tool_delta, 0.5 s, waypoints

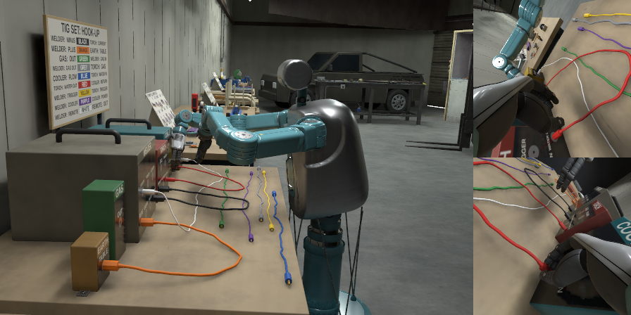R -258 466 1992, -17 99 0, -4 0 -100, 13, tips 19 31 125, 23 60 126, 6 59 126. L -137 392 1783, -31 95 -3, 8 0 -100, 29, tips 14 -25 124, 24 -69 126, 7 -69 125. Base. Camera 1324, 1 21 98, 100 -3 0

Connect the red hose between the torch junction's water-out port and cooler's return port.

R500500500500500500512t498495500i500507500m500507500 L500500500501500500501t500500500i500500500m500500500 B500500500
